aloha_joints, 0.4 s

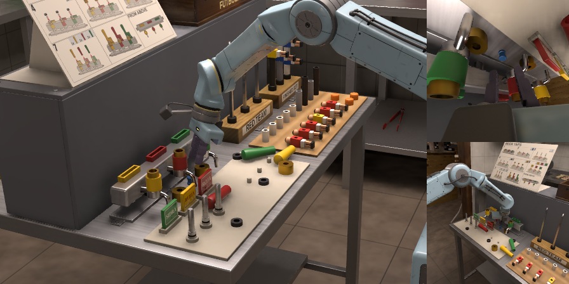R joints 5 62 -10 68 22 53 84, 743 -59 70, 22 25 -94, -76 65 0, 26. Torso joints 575. Base. Camera 8 1260 741, 42 -82 -39, -89 -44 -4
[0.082, 1.079, -0.167, 1.182, 0.376, 0.930, 1.458, 0.36, 0.575, 0.000, 0.000, 0.000]

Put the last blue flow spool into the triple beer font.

[0.082, 1.088, -0.164, 1.181, 0.381, 0.919, 1.455, 0.36, 0.575, 0.000, 0.000, 0.000]
